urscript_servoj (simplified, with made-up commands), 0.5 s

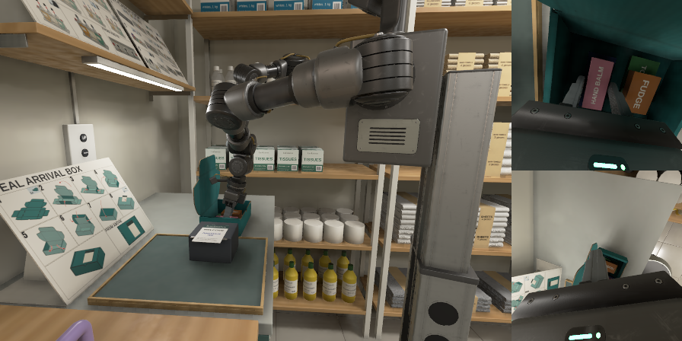R joints 114 18 -116 89 -70 4 24, 639 -188 298, 32 -7 -95, -67 -72 -17, 0. L joints 84 -9 -121 74 -62 -13 11, 545 -3 37, 25 7 -97, 27 -96 0, 44. Torso joints 861. Base. Camera 68 820 396, 40 -90 -18, -91 -40 1
right: servoj([1.9811, 0.3162, -2.0234, 1.5517, -1.2170, 0.0642, 0.4266])
right: rq_move(255)
left: servoj([1.4645, -0.1539, -2.1041, 1.2838, -1.0898, -0.2211, 0.1835])
left: rq_move(152)
set_torso([0.861])
set_base([0.000, 0.000, 0.0000])

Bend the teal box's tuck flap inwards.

right: servoj([1.9820, 0.2834, -2.0355, 1.5102, -1.2037, 0.1124, 0.2757])
left: servoj([1.6591, -0.0770, -1.9798, 1.5010, -1.2184, -0.1258, 0.1658])
left: rq_move(194)
set_base([0.000, 0.000, 0.0002])
